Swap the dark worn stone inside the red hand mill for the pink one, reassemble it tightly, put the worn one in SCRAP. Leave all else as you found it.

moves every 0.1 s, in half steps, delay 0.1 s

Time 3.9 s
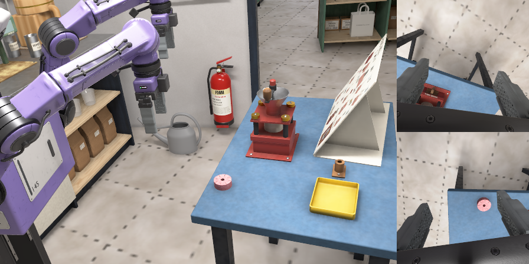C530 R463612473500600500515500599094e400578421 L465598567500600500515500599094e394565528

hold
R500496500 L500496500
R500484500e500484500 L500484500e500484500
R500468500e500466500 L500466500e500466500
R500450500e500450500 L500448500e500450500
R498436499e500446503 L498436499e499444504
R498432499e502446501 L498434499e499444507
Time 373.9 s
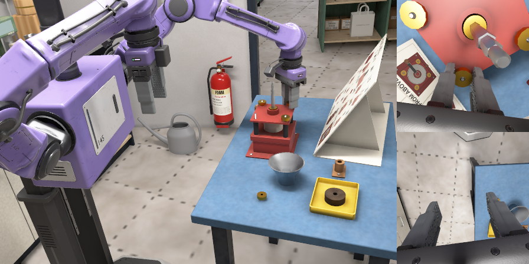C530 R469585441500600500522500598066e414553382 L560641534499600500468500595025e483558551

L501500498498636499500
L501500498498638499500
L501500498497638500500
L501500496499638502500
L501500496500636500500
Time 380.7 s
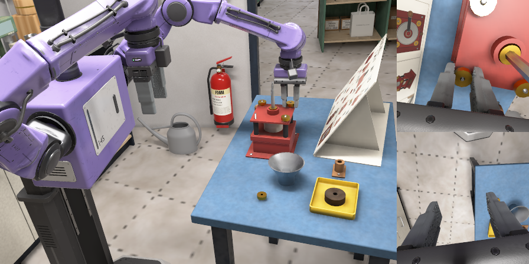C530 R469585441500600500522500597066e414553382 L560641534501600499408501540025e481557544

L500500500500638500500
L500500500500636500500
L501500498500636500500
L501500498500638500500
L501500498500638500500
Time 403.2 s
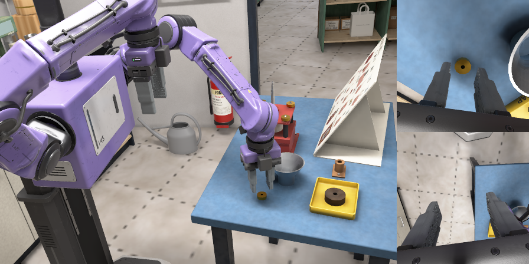C530 R469585441500600500522500597066e414553382 L526665463500600501599500517036e479568518

L500542500e517528504
L500542500
L500528500
hold
hold
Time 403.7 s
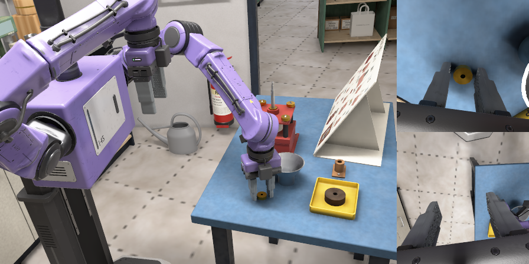C530 R469585441500600500522500597066e414553382 L526672463499600501599501517036e483573519

hold
L500500500498500499464
hold
hold
hold
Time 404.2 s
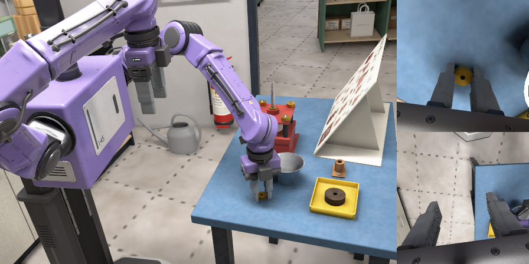C530 R469585441500600500522500597066e414553382 L526673463500600500599500517026e483573519

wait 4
L502502501
hold
hold
hold
L502482501
L502466501500498500500
L499456502500490500500
L497460503502478501500
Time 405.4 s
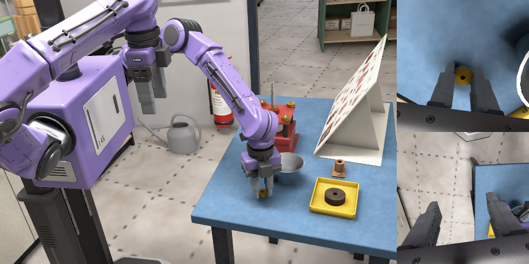C530 R469585441500600500522500597066e414553382 L527669463500600500598500518026e482572520

L498460509502468501500
L501460511500460500500
L503458518500456500500
L502460523500454500500
L500460527500454500500
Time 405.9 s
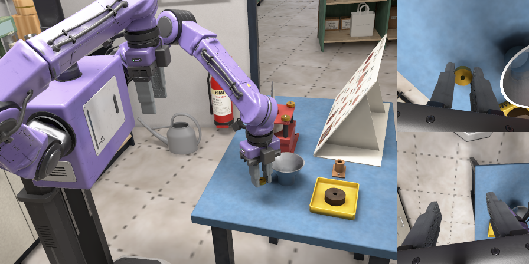C530 R469585441500600500522500597066e414553382 L526661465500600500590500543026e479565521

L501462530500454500500
L501464530500452500500
L501466533502454501500
L502468534502454501500
L502468534502454501500
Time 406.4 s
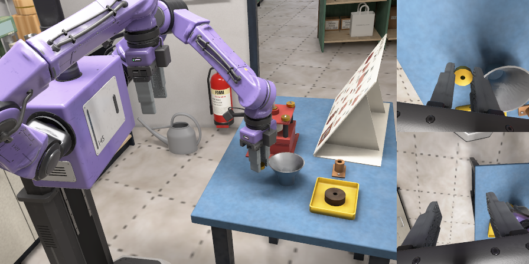C530 R469585441500600500522500597066e414553382 L527653472500600500570500572026e475558523

L502468534500454500500
L503470537500454500500
L503472537500454500500
L503472540500454500500
L503472537500454500500
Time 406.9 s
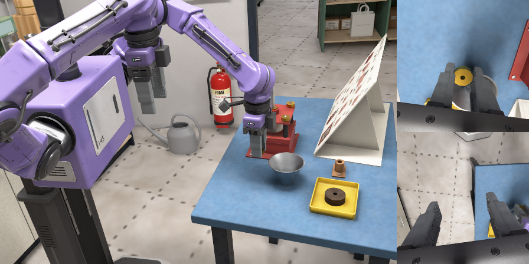C530 R469585441500600500522500597066e414553382 L527646479500600500541500591026e470552526

L503474540500454500500
L501476538500454500500
L503474540500454500500
L503476540500454500500
L503476542502454501500
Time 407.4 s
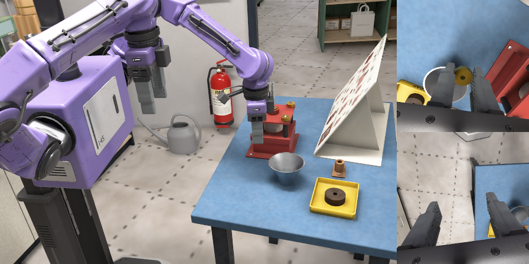C530 R469585441500600500522500597066e414553382 L528640488500600500507500600026e466547528

L501478541502454501500
L503478542500454500500
L504478541500454500500
L503480542500454500500
L503480542500454500500
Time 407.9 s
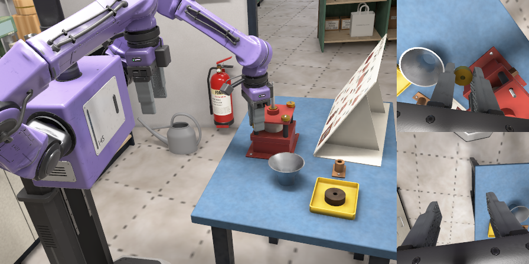C530 R469585441500600500522500597066e414553382 L529636497500600500472500596026e462544530

L503482542500454500500
L503482542500454500500
L502484544502454501500
L502484544502454501500
L503486545500454500500
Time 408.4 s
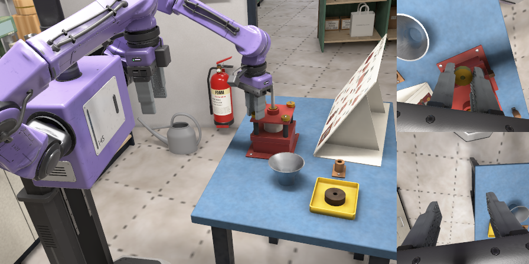C530 R469585441500600500522500597066e414553382 L529632506500600500441500580026e458541531

L505488546500454500500
L503492545500454500500
L503496545500454500500
L503502545500454500500
L504510538500456500500
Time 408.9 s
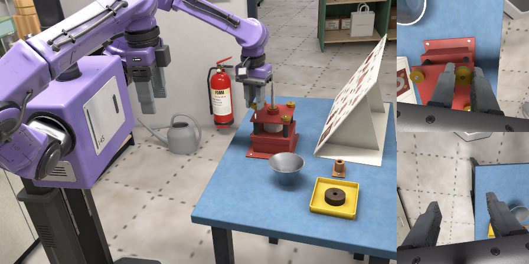C530 R469585441500600500522500597066e414553382 L530630516500600499416500555026e456540532

L502518528503462500500
L501528517503474500500
L499532507501486498500
L500524503500494500500
L500512500
